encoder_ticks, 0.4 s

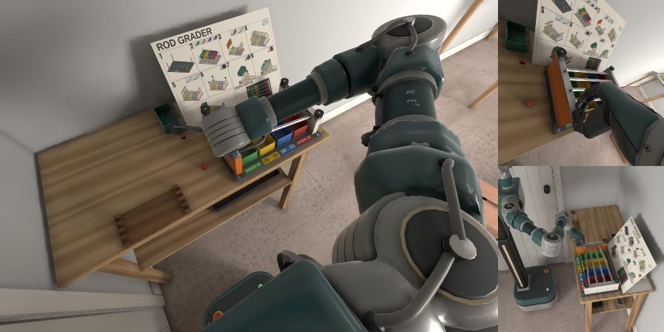R joints 89 56 -109 133 -136 95 -58, 436 -194 135, 0 0 -100, 76 -65 0, 25, tips 13 26 124, 24 65 125, 6 66 125, -10 42 56, -22 42 51. Torso joints 703. Base. Head -32 59. Camera 111 -39 629, 44 -27 -85, -53 -85 0
3059,2683,807,3562,496,3135,1393,25,13,26,124,24,65,125,6,66,125,-10,42,56,-22,42,51,703,0,0,2048,1684,2714

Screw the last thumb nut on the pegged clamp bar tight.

3126,2879,729,3582,444,2701,815,33,13,22,123,24,70,125,6,71,125,-10,42,56,-21,42,51,703,0,0,2048,1684,2714
